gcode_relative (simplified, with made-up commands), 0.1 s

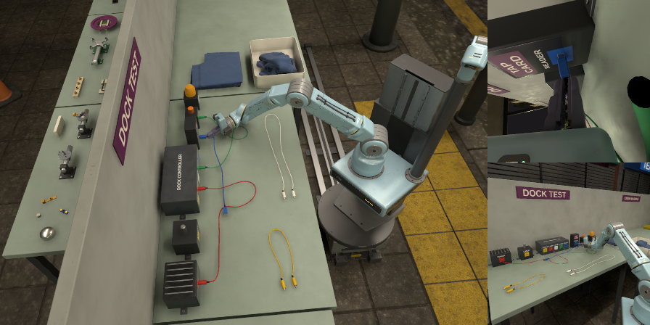R 584 -506 44, 99 -8 -14, -14 -4 -99, 5. Base. Camera 1162 559 1297, -37 -52 -77, -78 62 -5

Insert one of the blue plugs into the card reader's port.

G91 G1 X2.1 Y-1.3 Z-0.1 A0.0 B0.0 C0.0 S0.0
